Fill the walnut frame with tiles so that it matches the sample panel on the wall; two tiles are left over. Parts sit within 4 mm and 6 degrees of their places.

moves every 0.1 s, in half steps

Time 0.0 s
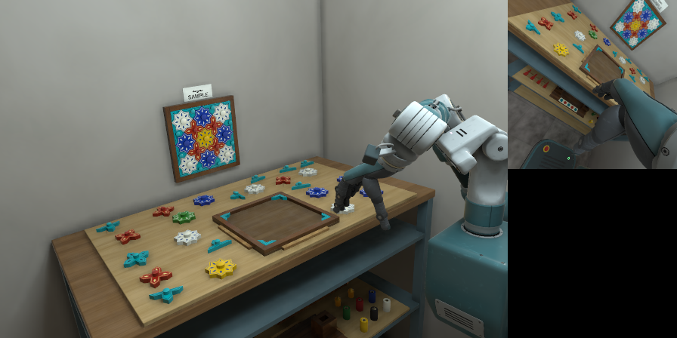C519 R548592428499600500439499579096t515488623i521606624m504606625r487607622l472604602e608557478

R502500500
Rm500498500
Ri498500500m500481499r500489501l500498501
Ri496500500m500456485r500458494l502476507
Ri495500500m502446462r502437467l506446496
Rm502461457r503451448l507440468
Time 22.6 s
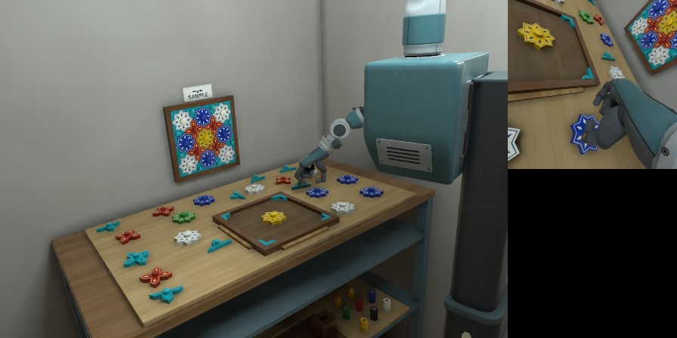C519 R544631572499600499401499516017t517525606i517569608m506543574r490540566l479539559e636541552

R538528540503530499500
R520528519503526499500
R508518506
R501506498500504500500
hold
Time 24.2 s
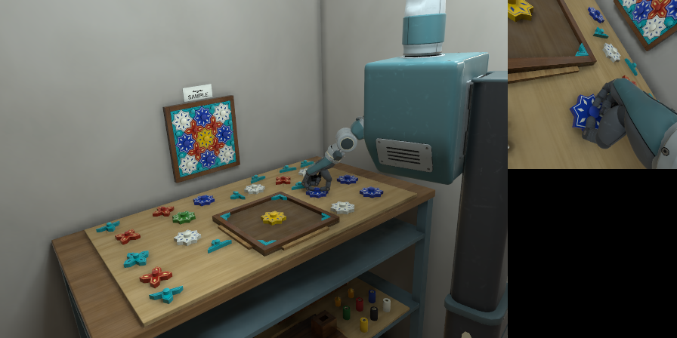C519 R548641577500600500405500530009t517530605i518563606m506543571r490540563l479539557e636544551

Rt501506498i501494498m500500497r500500497l501501498
R500498496m500500497l501501498
R500486496t501507498i501493498m500500497r500500497l500500498
R500472496m500500497l500500498e504486500
R499462493501502498500i501492497m500500497r500501497l500500498
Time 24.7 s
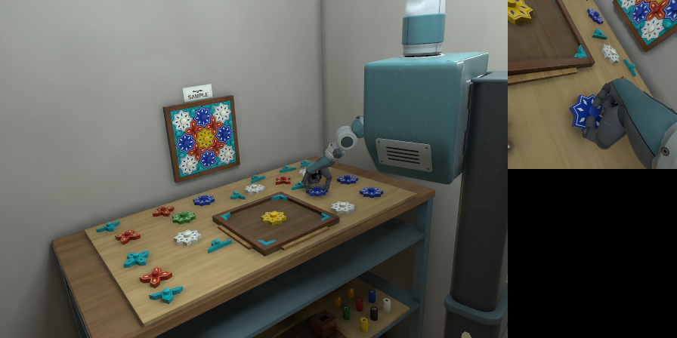C519 R548638577500600500405500530008t518531606i518563607m506543566r490540559l479540553e637543551

R495460485
R487458469500502500500t500508497m500501498l500501498
R477456451500504500500r499501499
R467468428500504500500
R461482412502504501500
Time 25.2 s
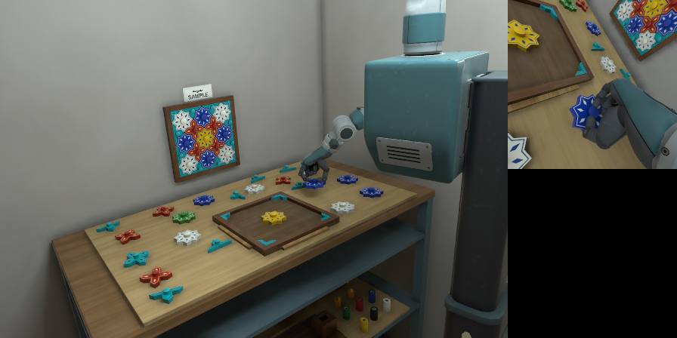C519 R544628567500600500406500533008t517531606i518563608m506544563r490542557l478541551e639541550

R458492404502504501500r500501499l500501500
R456496403500504500500
R458498404500504500500e456520512
R458498404500504500500
R458498404500504500500
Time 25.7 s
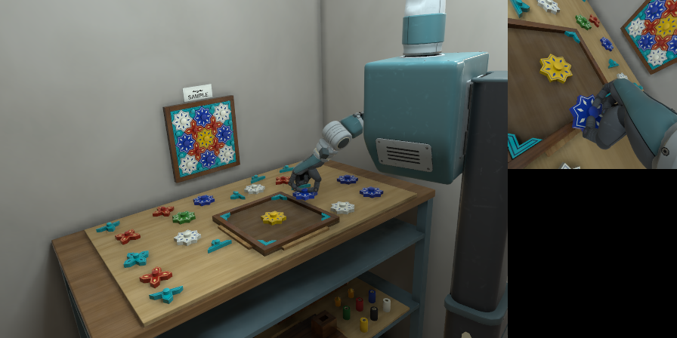C519 R532627542500600501407500536008t517531606i518563608m506544563r490542556l478542551e629547553

R458500404500506500500
R458500404
R459500407500504500500
R464504415500504500500e425532497
R467510428500504500500
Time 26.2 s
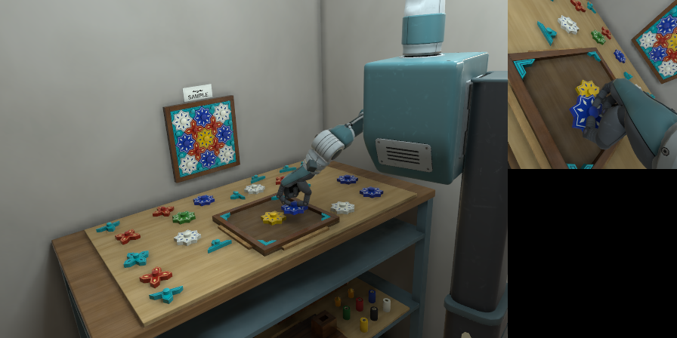C519 R522628519500600500408500540008t517531606i518563608m506544563r490542556l478542551e610557553

R478516449500504500500
R489518469
R495512485
hold
hold
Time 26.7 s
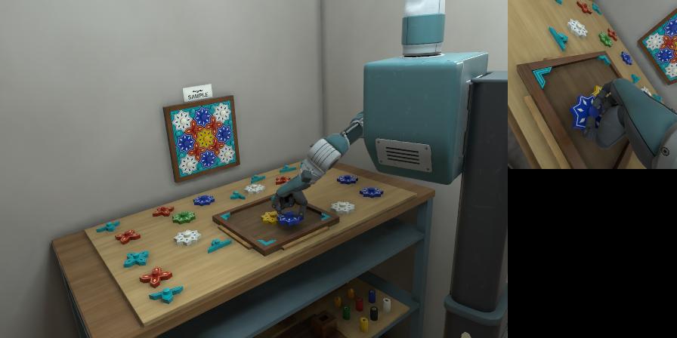C519 R518631510500600500409500542008t517531606i518563608m506544563r490542556l478542551e603563551

R501498498
hold
R500504494500500504500
R500512489500500506500
R501514492
R500512496
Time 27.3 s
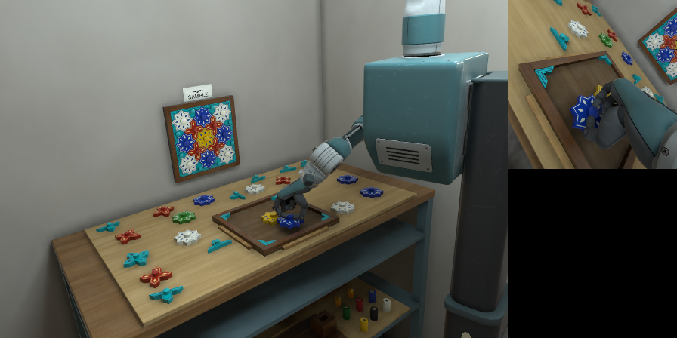C519 R518634509497600500409498542008t517531606i518563608m506544563r490542556l478542551e604564551

R499514497
R501514498
R501512498
R501512498
R500512496
